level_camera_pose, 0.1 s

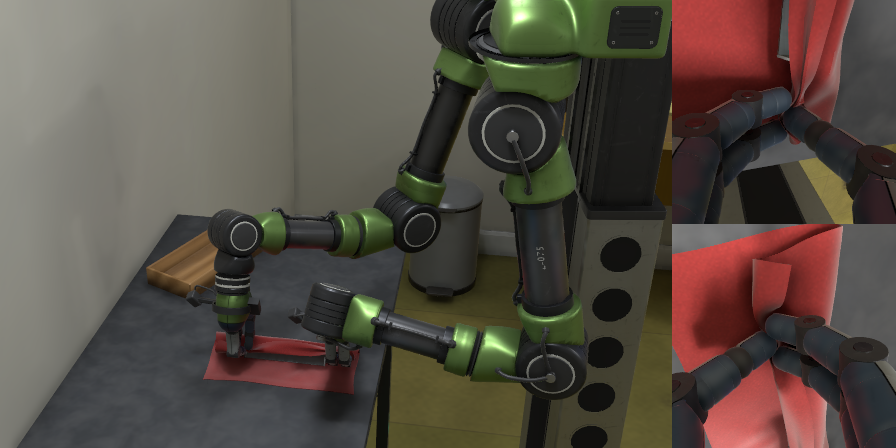R -166 989 1382, 5 94 34, 15 -34 93, 0, tips 0 -13 143, 12 -2 145, -12 -1 144. L 14 990 1351, 5 94 33, 15 -34 93, 0, tips 0 8 146, 12 -4 147, -12 -4 147. Base. Camera 1025, 0 47 88, 100 0 0
R459747595505594534515466593000t500500500i500500500m500500500 L503748588505594533515466593000t500500500i500500500m500500500 B500500500

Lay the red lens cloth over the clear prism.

R458745594505594534515466593007t500494501i500516502m500514502 L503746586505594533515466593000t500504498i500493499m500493498
